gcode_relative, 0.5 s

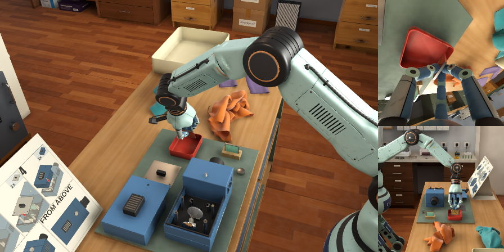R 580 -191 888, 3 -42 -91, 10 -90 42, 2, tips 0 -12 147, 6 5 146, -6 5 146. Base. Camera 136 634 1679, 36 -68 -64, -89 -45 -2

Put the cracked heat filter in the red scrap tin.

G91 G1 X-1.6 Y9.0 Z-30.7 A0.0 B0.0 C0.0 S0.0
